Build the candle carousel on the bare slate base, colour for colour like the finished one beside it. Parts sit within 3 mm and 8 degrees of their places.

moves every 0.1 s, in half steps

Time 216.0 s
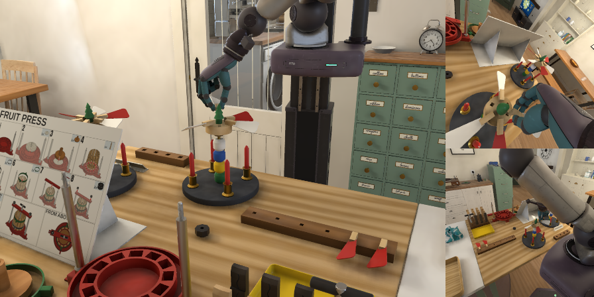C521 R491577526506600501401506492007t515535624i523557625m506558625r490542556l478542551e583468528

hold
hold
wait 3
R498502501496498501500
R501506504491498505500
R502508506488498505500e463464524
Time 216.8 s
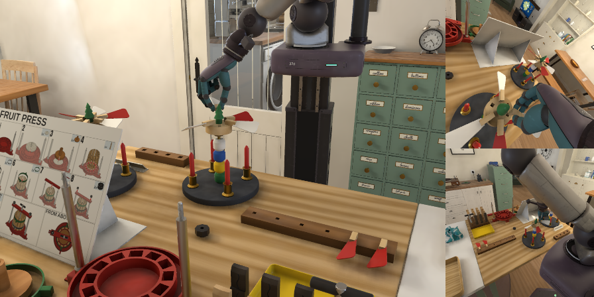C521 R490577526505600499401505491007t515535624i523557625m506558625r490542556l478542551e580466530

R502508509487498506500e475480514
R501510507e490504495
R500514506e503522482
R500516503e509530477
R500514503t502516495i499489496r500501500e509528479
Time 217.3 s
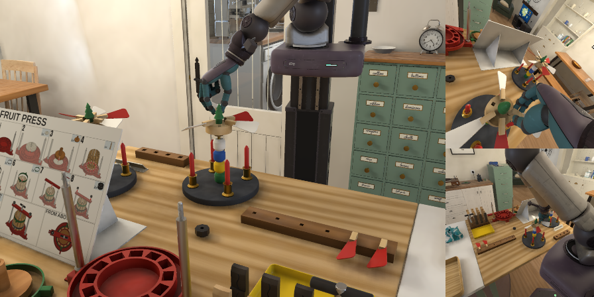C521 R491580526503600493401502490007t515535624i523557625m506558625r490542556l478542551e578466529

R498508504498500501500e505518488
Re502508493
hold
hold
hold
Rt503518494i498491496
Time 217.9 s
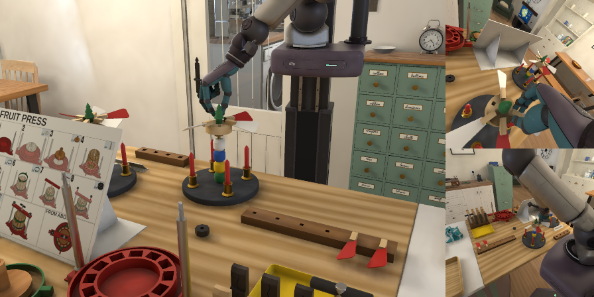C521 R491581526502600492401502490007t515534625i524556625m506557625r490543556l478542551e579468527

hold
R500502503
R501506502500504500500
R501510502500508500500
R503514500500512500500
